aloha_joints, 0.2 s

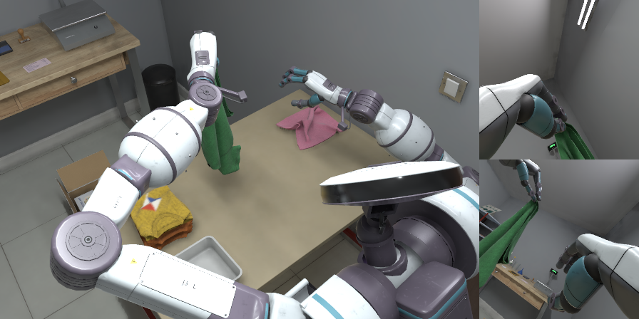R joints 41 55 6 130 42 -37 25, 708 -321 422, 80 26 -54, 51 17 84, 57, tips 22 19 153, 30 96 154, 5 96 154. L joints 151 40 -104 112 8 -37 107, 787 -66 662, 74 -50 -45, -38 24 -89, 0, tips 20 -47 154, 32 -61 155, 6 -61 155. Torso joints 438. Base. Camera -140 536 1307, 57 -42 -70, -63 -77 -5
[2.641, 0.692, -1.813, 1.951, 0.137, -0.645, 1.866, 0.00, 0.020, -0.047, 0.154, 0.032, -0.061, 0.155, 0.006, -0.061, 0.155, 0.718, 0.953, 0.110, 2.268, 0.725, -0.650, 0.429, 0.48, 0.022, 0.019, 0.153, 0.030, 0.096, 0.154, 0.005, 0.096, 0.154, 0.438, 0.000, 0.000, 0.000]

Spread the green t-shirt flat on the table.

[2.641, 0.692, -1.813, 1.952, 0.137, -0.645, 1.866, 0.00, 0.025, -0.077, 0.141, 0.029, -0.043, 0.146, 0.007, -0.051, 0.150, 0.718, 0.953, 0.110, 2.268, 0.725, -0.650, 0.428, 0.48, 0.022, 0.019, 0.153, 0.030, 0.097, 0.154, 0.005, 0.096, 0.154, 0.438, 0.000, 0.000, 0.000]
